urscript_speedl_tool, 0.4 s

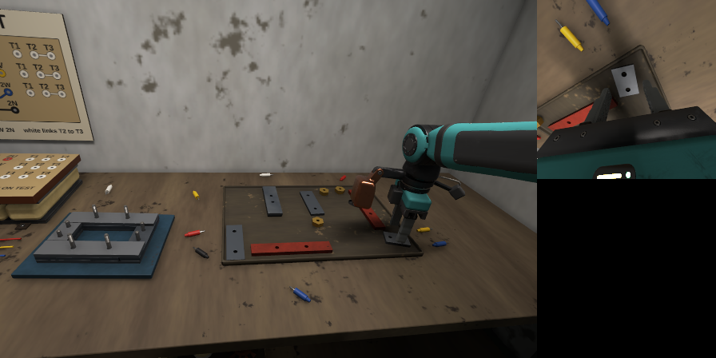R 353 422 546, 1 100 0, -16 0 -99, 56. Camera 465, 3 48 87, 100 -7 0

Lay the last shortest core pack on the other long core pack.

speedl(in_tool([0.003, -0.001, 0.036, 0.00, 0.00, 0.00]), a=5)
rq_move(126)
